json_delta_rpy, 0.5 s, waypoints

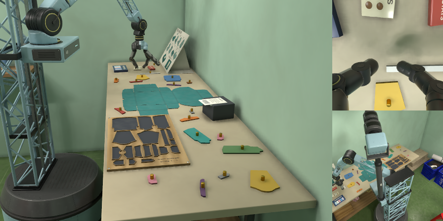R 507 548 48, 0 -1 -100, 100 6 0, 30, tips 0 -28 176, 30 125 157, 0 25 178, -30 125 157. Base. Camera 649 -1738 582, 2 93 -36, 100 -2 0

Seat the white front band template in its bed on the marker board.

{"arm": {"position": {"x": 15.9, "y": -4.3, "z": 0.0}, "rotation": {"roll": 0.3, "pitch": -0.3, "yaw": 34.3}, "thumb": {"thumb_x": 0.0, "thumb_y": -0.5, "thumb_z": -0.2}, "index": {"index_x": 0.0, "index_y": -0.4, "index_z": -0.4}, "middle": {"middle_x": 0.0, "middle_y": 0.0, "middle_z": 0.2}, "ring": {"ring_x": 0.0, "ring_y": -0.3, "ring_z": -0.4}}, "base": {"forward": 0.1, "left": 0.0, "turn_left": 0.0}}
